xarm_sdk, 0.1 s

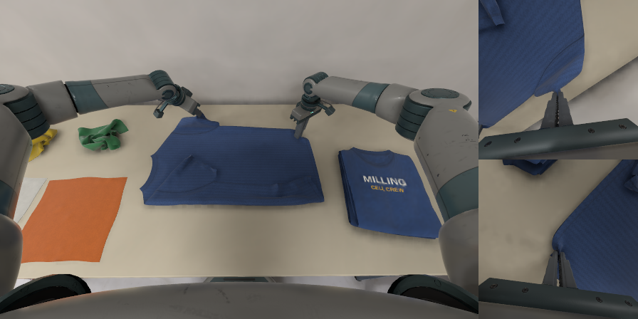R 736 -268 815, 0 0 -100, -58 82 0, 5. L 787 180 898, 47 -23 -85, 57 82 9, 3. Base. Head 0 55. Camera 129 0 1491, 57 0 -82, 0 -100 0
right.set_servo_cartesian([735.9, -267.6, 814.6, -179.7, 0.0, -144.9])
right.set_gripper_position(35)
left.set_servo_cartesian([786.7, 180.0, 898.4, 173.8, 31.3, 142.2])
left.set_gripper_position(21)
base.move(0.0, 0.0, 0.0)
head.move(0.0, 55.0)

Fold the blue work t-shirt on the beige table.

right.set_servo_cartesian([732.5, -264.9, 810.4, -180.0, -0.2, -144.8])
right.set_gripper_position(46)
left.set_servo_cartesian([786.8, 180.0, 898.4, 173.7, 31.3, 142.1])
left.set_gripper_position(1)
base.move(0.1, 0.0, 0.0)
